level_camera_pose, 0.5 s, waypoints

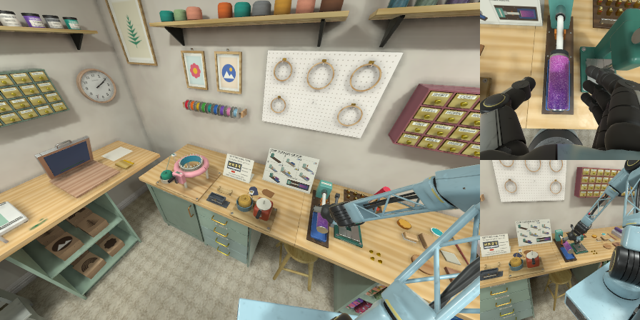R 498 783 553, 27 79 56, 90 1 -44, 92, tips 0 -60 176, 30 55 178, 0 55 178, -30 57 178. Base. Camera 968, 0 59 81, 100 0 0
R624696388527579556590501456092t500500500i500500500m500500500r500500500 B500500500

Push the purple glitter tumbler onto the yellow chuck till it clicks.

R624685388527579556590501456096t500498500i500503500m500503500r500502500
